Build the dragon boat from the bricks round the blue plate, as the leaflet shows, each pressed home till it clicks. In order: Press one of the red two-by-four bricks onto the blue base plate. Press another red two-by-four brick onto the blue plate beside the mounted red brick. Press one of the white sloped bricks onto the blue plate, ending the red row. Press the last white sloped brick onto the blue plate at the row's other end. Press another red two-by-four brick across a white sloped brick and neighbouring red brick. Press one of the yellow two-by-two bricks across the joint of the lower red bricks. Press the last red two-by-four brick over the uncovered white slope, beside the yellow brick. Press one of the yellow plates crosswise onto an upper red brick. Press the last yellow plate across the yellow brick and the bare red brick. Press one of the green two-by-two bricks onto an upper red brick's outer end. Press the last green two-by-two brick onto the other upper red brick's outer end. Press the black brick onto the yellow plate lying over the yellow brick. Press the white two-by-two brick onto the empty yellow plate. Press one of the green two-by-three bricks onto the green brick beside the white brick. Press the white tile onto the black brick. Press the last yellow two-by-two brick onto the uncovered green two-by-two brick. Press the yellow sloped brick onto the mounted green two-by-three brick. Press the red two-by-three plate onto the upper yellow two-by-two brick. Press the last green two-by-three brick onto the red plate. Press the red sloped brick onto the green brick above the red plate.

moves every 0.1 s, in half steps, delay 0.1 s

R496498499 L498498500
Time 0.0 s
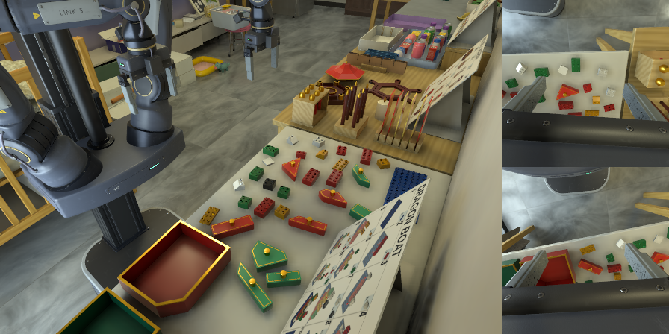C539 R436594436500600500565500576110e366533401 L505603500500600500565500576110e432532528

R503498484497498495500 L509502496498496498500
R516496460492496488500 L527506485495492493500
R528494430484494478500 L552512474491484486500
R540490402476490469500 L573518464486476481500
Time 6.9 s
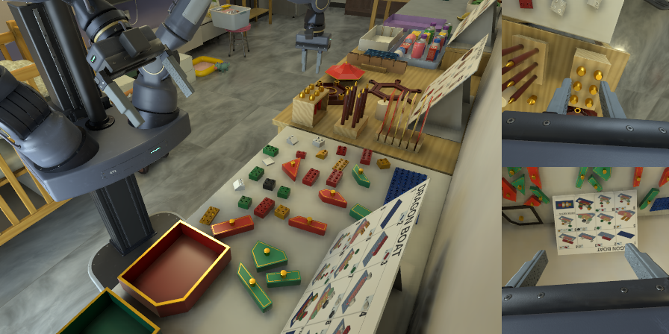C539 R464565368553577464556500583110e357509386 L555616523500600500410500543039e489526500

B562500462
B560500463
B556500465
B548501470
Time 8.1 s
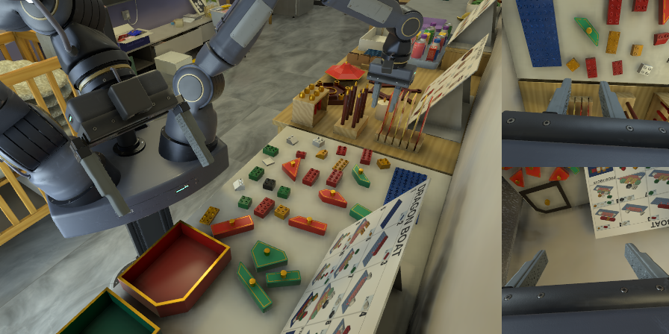C539 R474565324546577456570500572110e370509364 L590616461500600500419500559039e519526454

hold
hold
L498516506500498500500
L499538512500494500500
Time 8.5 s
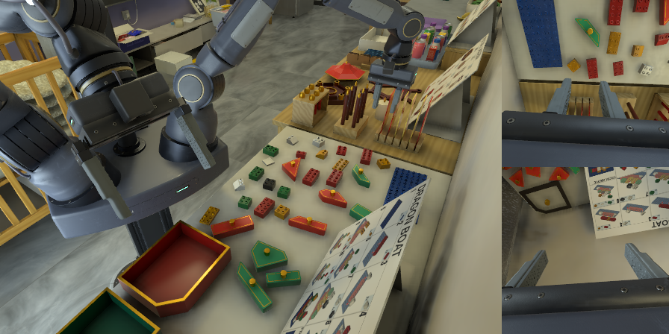C539 R474565324546577456570500572110e371509363 L591617460500600500419500559039e520526454

L501558518500490500500
L501572524500486500500
L502588528500482500500
L502596530500480498500
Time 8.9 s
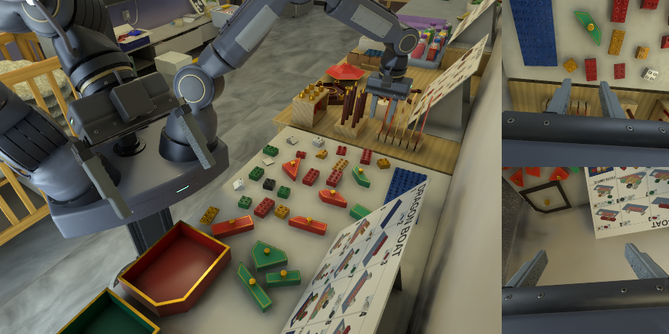C539 R474565324546577456570500572110e371509363 L591631464499600500414499552039e526533454

L502588528500484498500
L501572524500488498500
L501556518500490500500
L501538512500494500500
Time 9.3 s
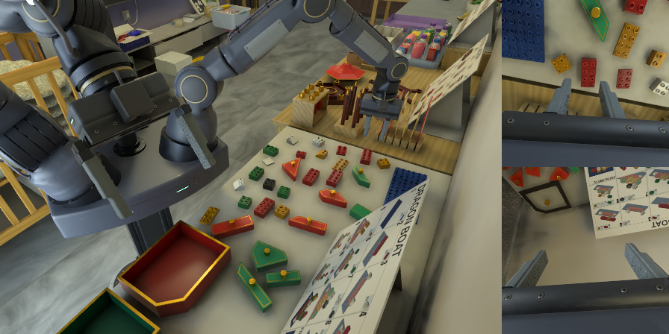C539 R474565324546577456570500572110e370509363 L592649470500600500409500541039e533543455

L500518506
hold
hold
L495512510500500500497
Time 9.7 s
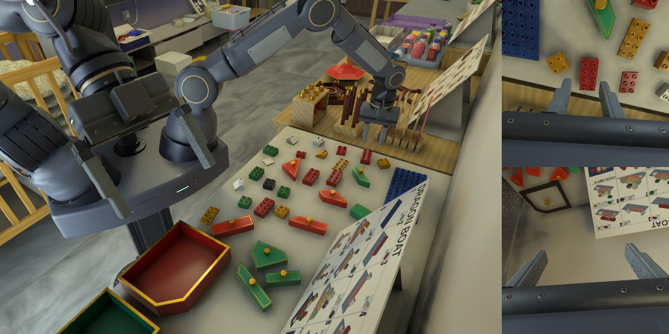C539 R474565324546577456570500572110e370509363 L593653471500600500408500540039e534544456

L493528518500498500500
L493538514
L496540506500498498500
L496544502
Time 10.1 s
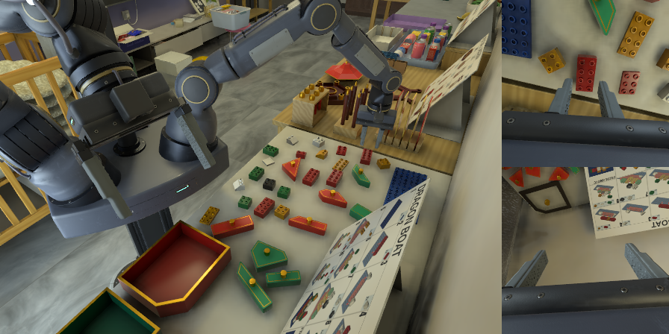C539 R474565324546577456570500572110e371509363 L592660474500600500408500539036e537549457

L498542500
L498536500
L498526500
L498514500
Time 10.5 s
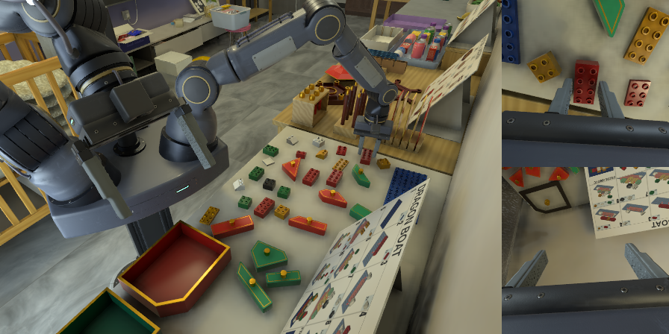C539 R474565324546577456570500572110e370509363 L592669474500600500408500538036e540554458

hold
L498498502
L498498502500500500464
hold
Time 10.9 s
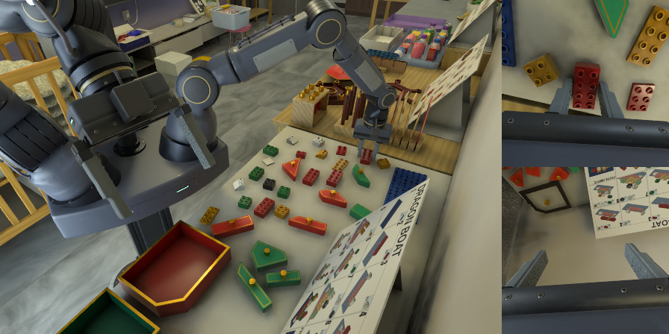C539 R474565324546577456570500572110e370509363 L592670474500600500408500538036e540555458

hold
hold
hold
hold
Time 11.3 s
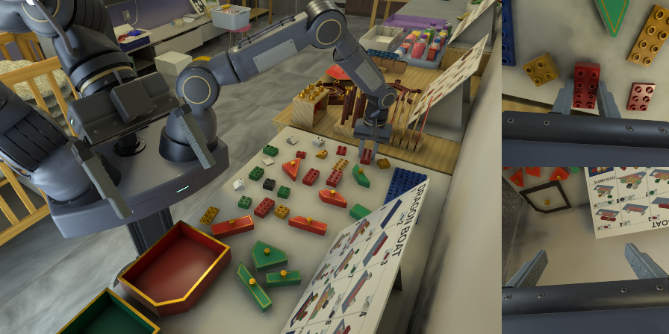C539 R474565324546577456570500572110e370509363 L592670474500600500408500538030e540555458

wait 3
L496474500
L498448500
L502428494500502500500
L505424484
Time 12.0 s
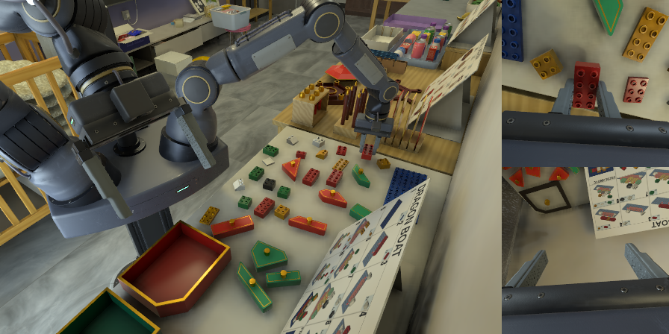C539 R474565324546577456570500572110e370509363 L592661474500600500408500539030e537549457

L521440457500504500500
L540462431500506500500
L553486409500508500500
L560500396500510500500
